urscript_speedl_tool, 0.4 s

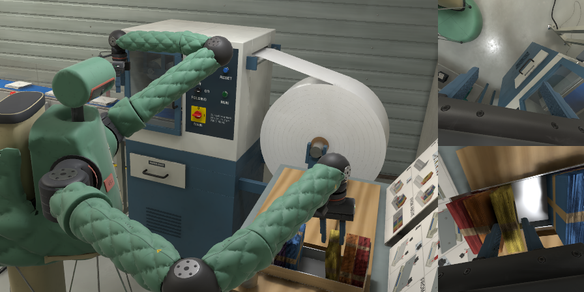R 343 701 1059, 12 99 -4, -93 13 35, 37. L -426 553 2010, 0 100 0, -3 0 100, 110. Base. Camera 837, 2 38 92, 100 -4 0

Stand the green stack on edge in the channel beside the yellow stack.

speedl(in_tool([-0.082, 0.049, -0.119, 0.20, 0.07, -0.61]), a=5) # right
rq_move(81) # right
speedl(in_tool([0.001, -0.001, -0.001, 0.00, 0.00, 0.00]), a=5) # left
rq_move(0) # left
set_base([0.000, 0.000, 0.000])
